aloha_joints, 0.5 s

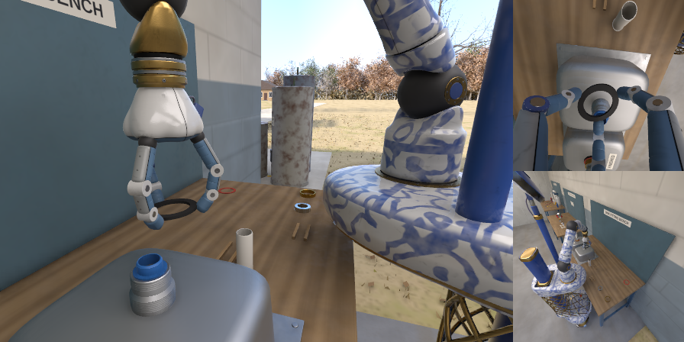R joints -61 33 13 94 -9 54 -107, 223 466 211, 0 0 -100, -100 -7 0, 60, tips 0 -37 146, 33 20 147, -33 19 146. Torso joints 579. Base. Camera -91 616 349, 69 -67 -27, -70 -72 0
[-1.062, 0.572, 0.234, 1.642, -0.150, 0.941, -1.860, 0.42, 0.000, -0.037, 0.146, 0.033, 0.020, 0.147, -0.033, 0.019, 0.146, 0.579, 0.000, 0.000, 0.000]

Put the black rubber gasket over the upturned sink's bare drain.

[-1.142, 0.709, 0.285, 1.445, -0.215, 1.010, -1.935, 0.32, 0.000, -0.036, 0.146, 0.030, 0.019, 0.146, -0.029, 0.018, 0.146, 0.579, 0.000, 0.000, 0.000]
